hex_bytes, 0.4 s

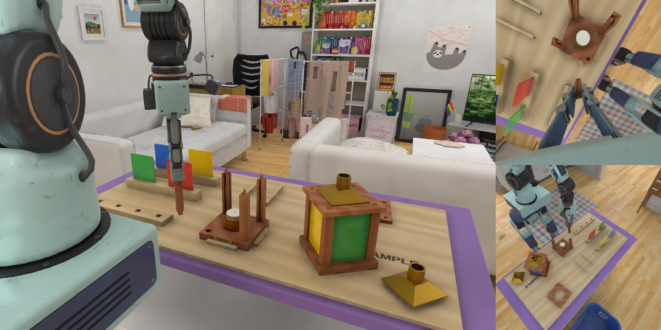R -145 256 672, 0 100 1, 27 0 -96, 15. Base. Camera 406, 0 34 94, 100 0 0

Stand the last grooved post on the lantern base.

9AE97282D7E87F2D8EFF8800800800
